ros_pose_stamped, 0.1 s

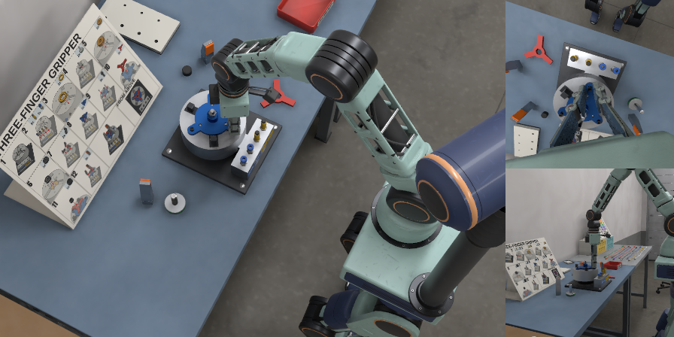R 465 -53 128, 0 0 -100, -53 85 0, 17. Base. Camera 49 682 1849, 17 -35 -92, -89 -47 1
pose: {position: {x: 0.4650, y: -0.0530, z: 0.1282}, orientation: {x: -0.275, y: 0.961, z: 0.002, w: 0.002}}
gripper: {position: 0.0165}
base: {forward: 0.0000, left: 0.0000, turn_left: 0.000}

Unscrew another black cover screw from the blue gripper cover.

pose: {position: {x: 0.4645, y: -0.0533, z: 0.1273}, orientation: {x: -0.270, y: 0.963, z: 0.001, w: 0.001}}
gripper: {position: 0.0166}
base: {forward: -0.0001, left: 0.0002, turn_left: 0.000}
